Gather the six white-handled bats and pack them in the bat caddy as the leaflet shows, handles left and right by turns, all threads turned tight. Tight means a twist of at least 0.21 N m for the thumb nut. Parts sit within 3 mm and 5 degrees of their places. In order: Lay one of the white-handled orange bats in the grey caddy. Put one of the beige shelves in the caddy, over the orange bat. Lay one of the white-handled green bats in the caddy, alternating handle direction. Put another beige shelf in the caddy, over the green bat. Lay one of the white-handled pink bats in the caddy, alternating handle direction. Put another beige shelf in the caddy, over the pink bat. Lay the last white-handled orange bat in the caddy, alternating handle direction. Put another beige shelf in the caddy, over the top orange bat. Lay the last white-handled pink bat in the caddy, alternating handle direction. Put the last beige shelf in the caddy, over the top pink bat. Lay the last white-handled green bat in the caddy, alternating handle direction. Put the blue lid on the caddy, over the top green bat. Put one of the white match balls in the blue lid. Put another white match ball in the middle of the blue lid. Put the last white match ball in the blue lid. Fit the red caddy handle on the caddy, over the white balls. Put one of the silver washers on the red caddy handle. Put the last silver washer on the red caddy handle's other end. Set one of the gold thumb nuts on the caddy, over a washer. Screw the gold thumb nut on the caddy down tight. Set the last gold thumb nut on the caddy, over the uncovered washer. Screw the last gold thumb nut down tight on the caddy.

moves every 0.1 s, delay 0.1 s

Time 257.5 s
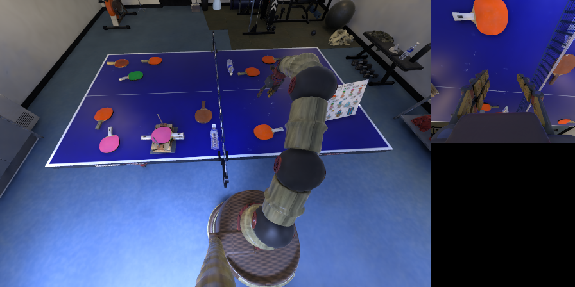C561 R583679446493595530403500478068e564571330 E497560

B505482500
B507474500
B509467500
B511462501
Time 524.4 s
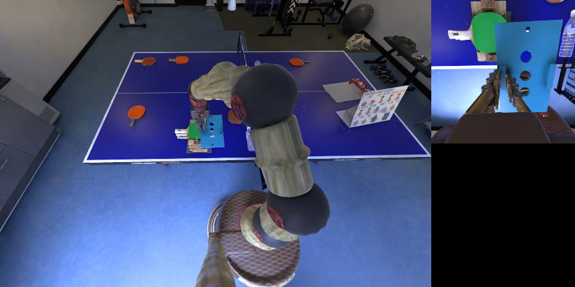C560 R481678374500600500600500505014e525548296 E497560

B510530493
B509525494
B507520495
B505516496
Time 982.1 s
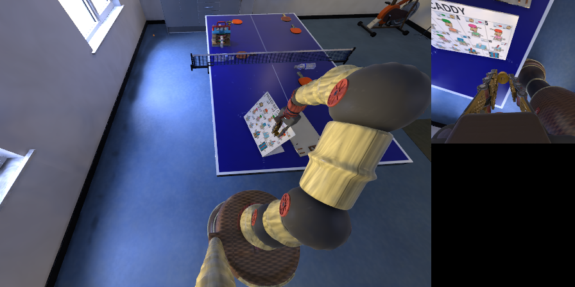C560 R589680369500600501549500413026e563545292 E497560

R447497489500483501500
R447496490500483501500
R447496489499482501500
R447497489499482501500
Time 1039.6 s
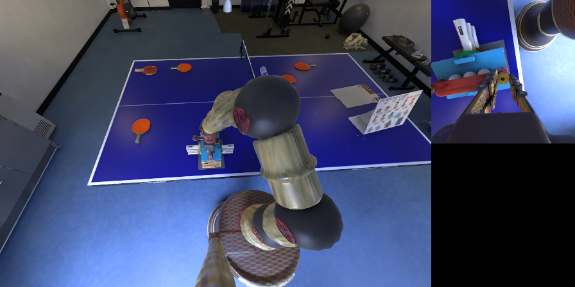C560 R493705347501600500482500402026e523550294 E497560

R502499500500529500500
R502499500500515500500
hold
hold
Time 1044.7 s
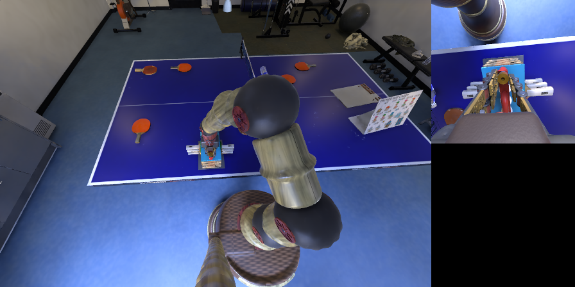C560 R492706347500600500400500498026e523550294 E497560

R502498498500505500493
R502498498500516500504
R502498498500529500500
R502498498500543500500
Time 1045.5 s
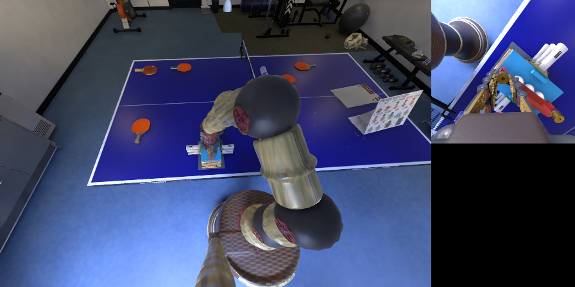C560 R493706347500600500437500578026e523550293 E497560

R501498498500555500500
R501498498500555501500
R501498499500548501500
R500498499499534501500
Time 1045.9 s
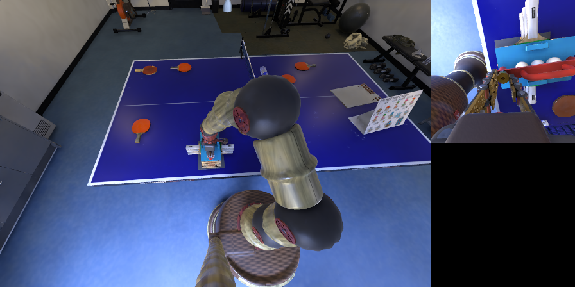C560 R493706347500600500512500599026e523550293 E497560

R501498499500490500500
hold
hold
hold
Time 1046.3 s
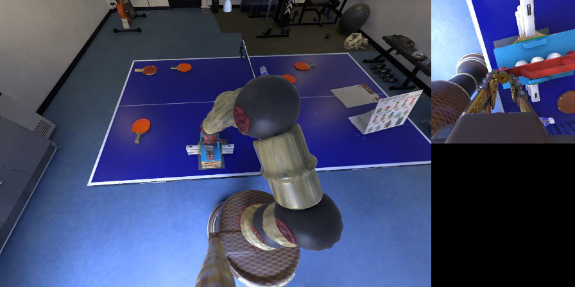C560 R493706347500600500512500599026e523550293 E497560

hold
R501498499500499500490
hold
hold
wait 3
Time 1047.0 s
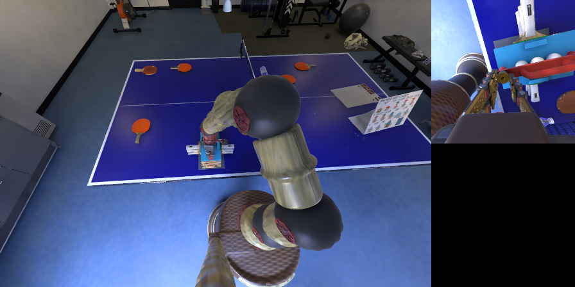C560 R493706347500600500511500599025e523550293 E497560

hold
hold
R501498499501502500500
R501498499501508500500
R501498499500513500500
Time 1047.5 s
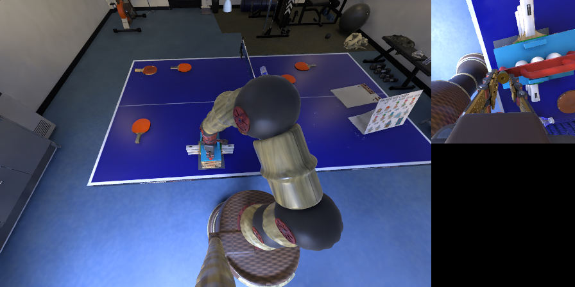C560 R493706347500600500513500599025e523550293 E497560

R501498499500516500500
R501498499500516500500
R501498499500513500500
R501498499500509500500
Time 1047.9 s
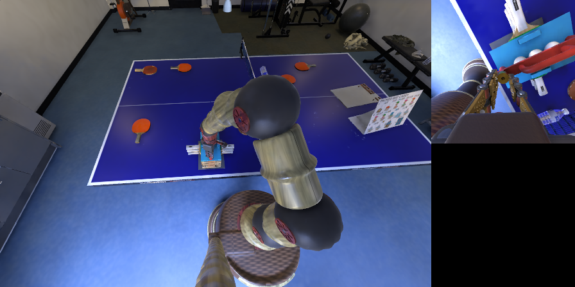C560 R493706347500600500534500594025e523550294 E497560

R501498499500506500500
R501498499500506501500
R501498499500506501500
R501498499500505500500
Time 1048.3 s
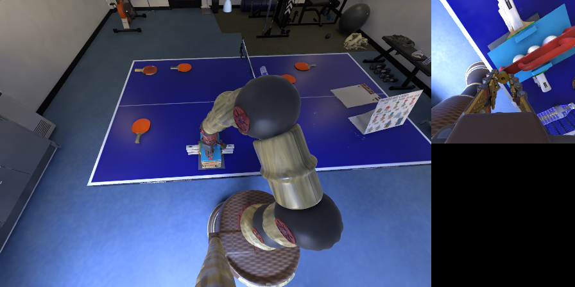C560 R493706347500600500543500590025e523550293 E497560

R501498499500506500500
R501498499500506500500
R501498500500506500500
R501498500500509500500
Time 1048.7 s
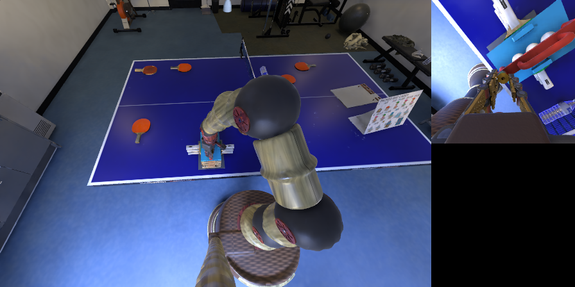C560 R493706347500600500549500587025e523550293 E497560

R501498500500513500500
R501498499500515500500
R501499499501516500500
R501499499501515501500
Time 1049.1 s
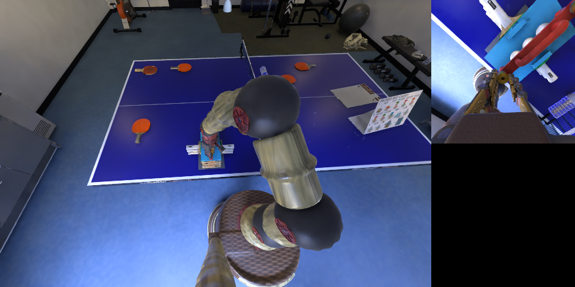C560 R493706347500600500565500576025e523550294 E497560

R501498499500511500500
R501498499500508500500
R501498499500506500500
R501498499500500500500
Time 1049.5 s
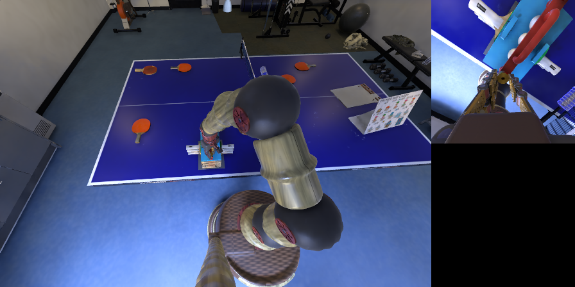C560 R493706346500600500575500566025e523550293 E497560

hold
hold
hold
hold
R501498499500500500514
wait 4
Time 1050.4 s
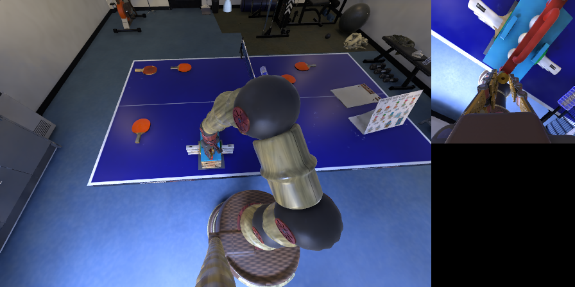C560 R493706346500600500575500566025e523550294 E497560

hold
hold
hold
hold
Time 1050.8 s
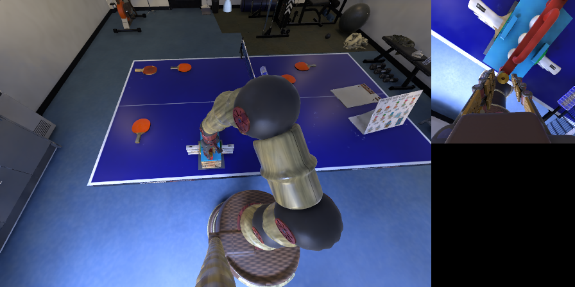C560 R493706346500600500575500566039e523550293 E497560

R501499499500494500500
R501499499500476500500
R501498499500459500500
R501498499500453500500
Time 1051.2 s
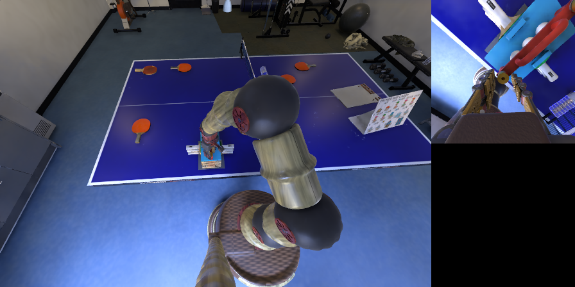C560 R493706346501600500557500582039e523550294 E497560

R500498500501458500500
R500499500501476500500
R501499499500492500500
hold
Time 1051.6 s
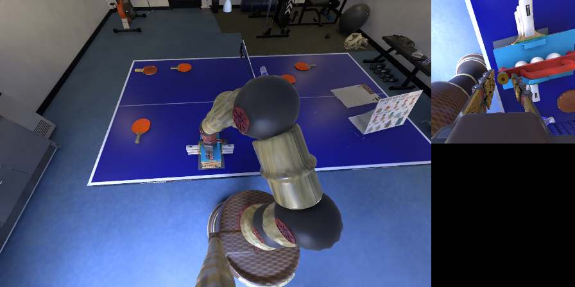C560 R492706347500600501512499599039e522550293 E497560

R501498499
hold
hold
R501498499500500500461
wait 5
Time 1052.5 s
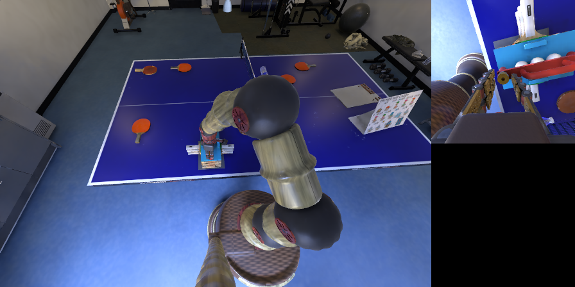C560 R492706347501600500512500599039e522550294 E497560

hold
hold
hold
hold
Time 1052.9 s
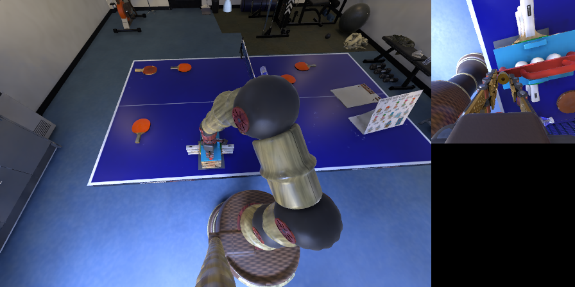C560 R492706347501600500511500599026e522550294 E497560

hold
hold
hold
hold
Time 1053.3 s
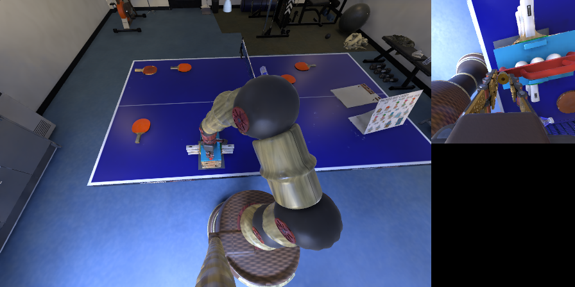C560 R492706347501600500511500599026e522550294 E497560

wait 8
R501499499500502500500
R501499499500506500500
R501499499500510500500
R501499499500510500500
R501499499500508500500
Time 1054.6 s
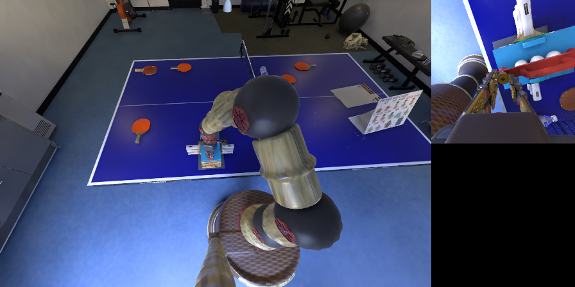C560 R492706347501600500518500598026e522550294 E497560

R501499499500506500500
R501498499500505500500
R501498499500505500500
R501498499500505500500
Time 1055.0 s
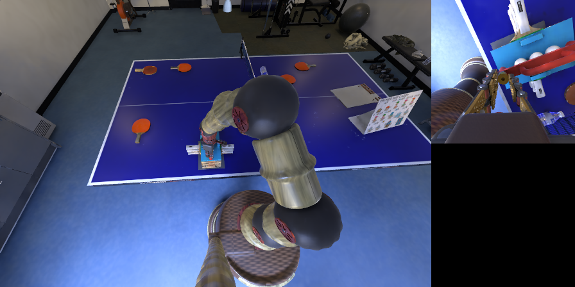C560 R492706347501600500527500596026e522550294 E497560

R501498499500504500500
R501498499500504500500
R501498499500505500500
R501498499500506500500
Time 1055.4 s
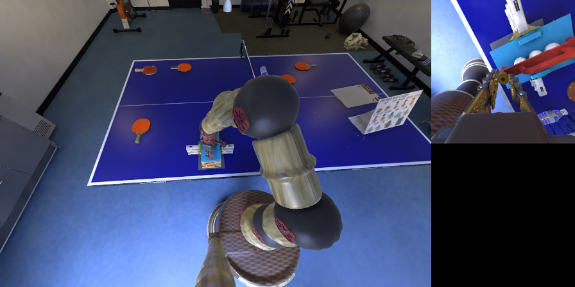C560 R492706347501600500532500595026e522550294 E497560

R501498499500508500500
R501498499500510500500
R501498499500512501500
R501498499500512501500
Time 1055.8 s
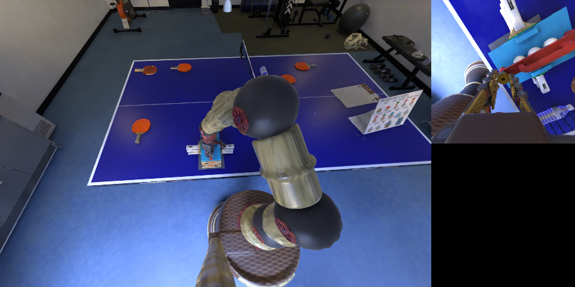C560 R492706347501600500541500591026e522550294 E497560

R501498499500512500500
R501498499500511500500
R501498499500508500500
R501498499500506500500
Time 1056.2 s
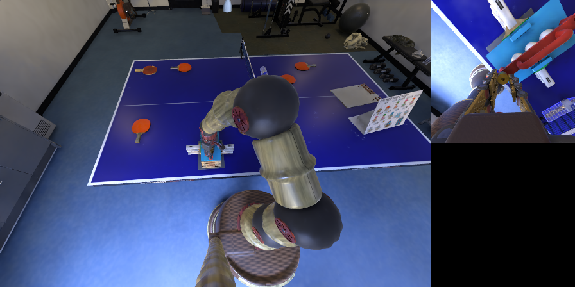C560 R492706347501600500555500584026e522550294 E497560

R501498499500499500500
hold
hold
hold
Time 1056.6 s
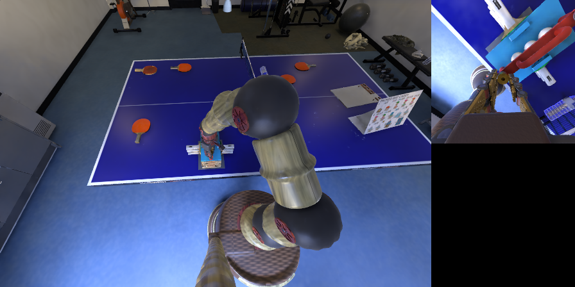C560 R492706347501600500556500583026e522551294 E497560

hold
R501498499500500500514
hold
hold
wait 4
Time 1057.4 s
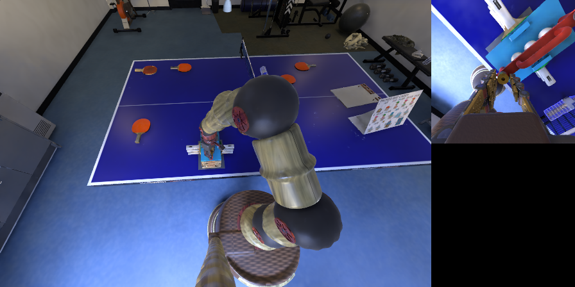C560 R492706347501600500556500583035e522550294 E497560

hold
hold
R501493499
R501486499500500500540
R501479499500500500540
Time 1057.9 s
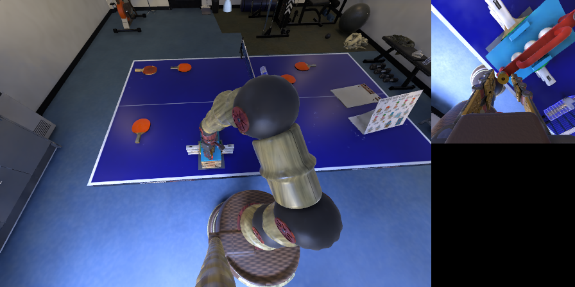C560 R492705347501600500556500583040e523550293 E497560

R502473498500500500540
R501464499500500500540
R502457499500500500540
R505452499500500500540
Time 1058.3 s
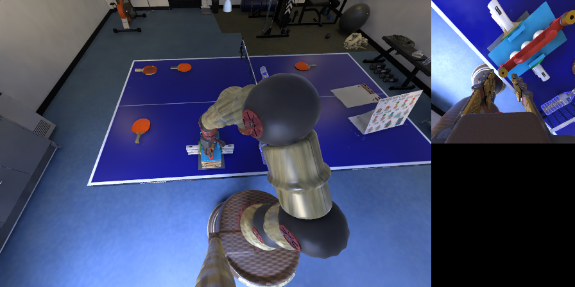C560 R492694347501600500556500583043e526545286 E497560

R511452498500500500540
R522457496
R534464494
R542472493
